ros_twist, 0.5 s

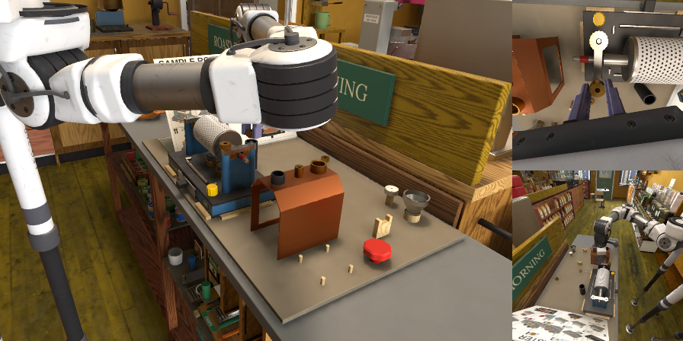R 577 163 188, 0 0 -100, -52 85 0, 23. Base. Camera 395 -601 494, 22 86 -46, 97 -24 2

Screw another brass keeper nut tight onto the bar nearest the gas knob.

twist: {linear: {x: 0.001, y: -0.002, z: -0.016}, angular: {x: 0.02, y: -0.01, z: -0.01}}
gripper: {position: 0.000}
cmd_vel: {linear: {x: 0.000, y: 0.000}, angular: {z: 0.000}}
